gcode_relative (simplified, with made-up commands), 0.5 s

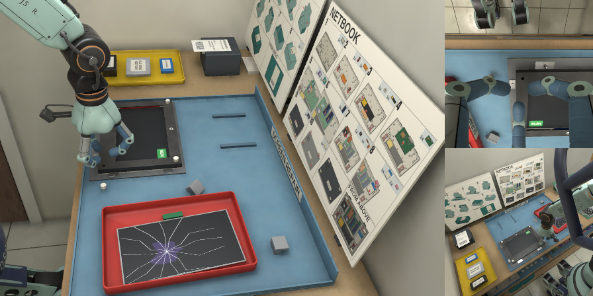R 272 70 59, 1 1 -100, 59 81 1, 26, tips 0 -21 133, 18 11 133, -18 11 133. Base. Camera 297 -645 662, 25 73 -64, 96 -28 6

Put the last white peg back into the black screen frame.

G91 G1 X-4.1 Y-42.8 Z-32.0 A0.0 B0.0 C0.0 S26.9
